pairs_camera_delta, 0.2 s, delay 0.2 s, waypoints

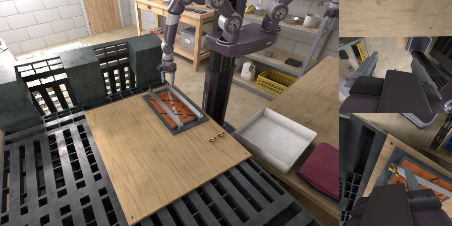R -9 -199 1288, 1 76 65, 94 22 -27, 50. L 1028 -557 1342, 2 76 65, -87 34 -37, 94. Base. Camera 1672, -1 -76 -65

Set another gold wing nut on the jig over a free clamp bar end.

R: position x=+8 y=+11 z=-25 rotation rx=+0.1 ry=-5.6 rz=-5.0 | L: position x=+1 y=+0 z=+0 rotation rx=+0.0 ry=-0.1 rz=+0.1 | base forward=+0 left=+0 turn_left=+0.0
